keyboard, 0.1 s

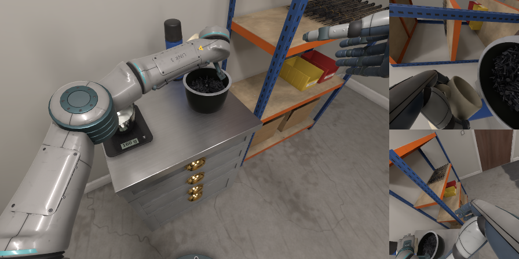R 234 153 321, -52 48 71, 85 36 39, 93, tips 15 -10 122, 21 103 119, 4 105 123, -13 105 119, -28 101 98. L 17 352 655, -55 63 55, -62 14 -77, 71, tips 15 -5 123, 21 -92 122, 4 -89 123, -13 -89 119, -28 -87 105. Camera 570, 0 77 64, 100 0 0

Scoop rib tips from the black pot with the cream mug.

L> f9 i1 j1 x15
